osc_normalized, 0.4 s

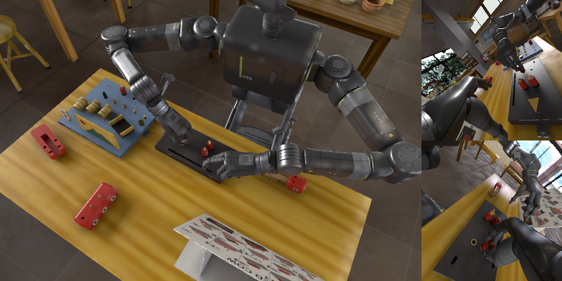R 370 -170 46, 0 1 -100, 9 100 1, 14, tips 15 32 124, 24 61 126, 6 60 125, -10 43 56, -22 42 51. L 442 20 80, 14 -41 -90, -30 85 -43, 96, tips 15 12 123, 23 -106 124, 6 -106 125, -10 -40 66, -21 -39 60. Base. Camera 851 164 900, -50 -23 -83, -43 90 1

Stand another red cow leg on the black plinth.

[-0.001, -0.003, -0.043, 0.004, 0.004, -0.001, 1.00, 0.003, 0.035, -0.019, -0.004, -0.016, -0.009, 0.000, -0.016, -0.008, 0.000, 0.000, 0.000, 0.000, 0.000, 0.000, -0.003, 0.001, 0.001, 0.000, 0.000, 0.000, -1.00, 0.000, 0.000, 0.000, 0.000, 0.000, 0.000, 0.000, 0.000, 0.000, 0.000, 0.000, 0.000, 0.000, 0.000, 0.000, 0.000, 0.000, 0.000]
